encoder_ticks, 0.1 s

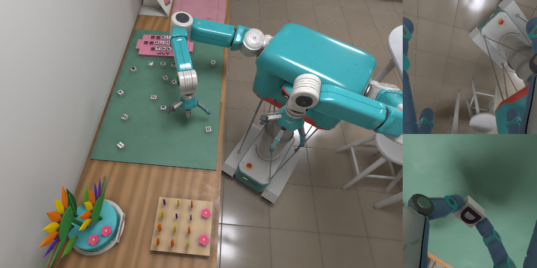R joints 74 85 -65 116 -83 85 14, 418 -361 61, 1 0 -100, -84 -55 -1, 22, tips 0 -18 123, 89 0 114, 0 18 123, -89 0 114. L joints 124 37 -78 83 -58 97 -16, 417 34 271, 0 0 -100, 0 -100 0, 126, tips 0 73 123, 73 0 123, 0 -73 123, -73 0 123. Torso joints 337. Base. Camera 929 49 983, -42 -28 -86, -58 82 2
2887,3017,1307,3364,1104,3019,2211,22,0,-18,123,89,0,114,0,18,123,-89,0,114,3456,2475,1160,2992,1393,3155,1868,126,0,73,123,73,0,123,0,-73,123,-73,0,123,337,0,0,2048

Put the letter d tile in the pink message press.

2847,3152,1301,3433,1133,2969,2143,7,0,-16,122,89,0,114,0,14,121,-89,0,114,3456,2475,1159,2993,1392,3154,1868,126,0,73,123,73,0,123,0,-73,123,-73,0,123,337,0,0,2048
